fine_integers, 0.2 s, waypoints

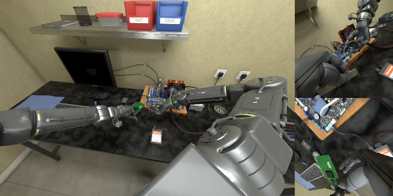R 449 -316 159, 64 77 0, 1 -1 -100, 20, tips 12 23 104, 20 56 106, 5 56 105, -9 33 56, -18 33 51. L 452 -190 149, -14 -32 -94, -40 88 -24, 0, tips 13 -37 103, 20 -45 105, 5 -44 105, -8 -35 47, -18 -35 43. Camera 120 -51 645, 58 -43 -70, -59 -80 0
44866,-31580,15912,-15044,5351,-5530,2022,1237,2314,10426,1965,5593,10553,536,5599,10529,-856,3349,5587,-1799,3293,5057,45214,-19008,14925,5673,-28526,4326,0,1321,-3737,10344,2047,-4453,10539,513,-4378,10515,-848,-3516,4745,-1802,-3456,4306

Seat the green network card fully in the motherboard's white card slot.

45425,-30907,16018,-15017,5407,-5490,2063,1235,2285,10432,1964,5612,10557,534,5616,10535,-862,3353,5437,-1801,3295,5028,44304,-17240,17357,4183,-28682,3946,35,1828,-7143,8042,1425,-2397,9420,335,-2434,9204,-790,-3461,4777,-1751,-3384,4376
